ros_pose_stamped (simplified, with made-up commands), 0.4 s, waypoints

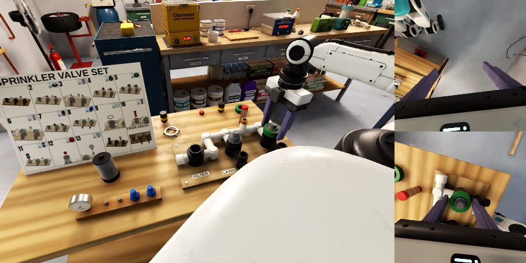R 220 -582 85, 0 1 -100, -89 47 0, 68. L 346 440 338, 0 0 -100, 0 100 0, 128. Base. Head -50 42. Camera 124 -64 487, 48 -57 -67, -77 -64 0
right_pose: {position: {x: 0.2202, y: -0.5818, z: 0.0854}, orientation: {x: -0.517, y: 0.856, z: 0.002, w: 0.002}}
right_gripper: {position: 0.0678}
left_pose: {position: {x: 0.3456, y: 0.4398, z: 0.3382}, orientation: {x: 0.000, y: 1.000, z: 0.000, w: 0.000}}
left_gripper: {position: 0.1280}
base: {forward: 0.0000, left: 0.0000, turn_left: 0.000}
head: {pan: -0.874, tilt: 0.732}

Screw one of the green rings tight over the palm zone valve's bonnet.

right_pose: {position: {x: 0.2202, y: -0.5817, z: 0.0854}, orientation: {x: -0.849, y: 0.528, z: 0.001, w: 0.001}}
head: {pan: -0.872, tilt: 0.732}
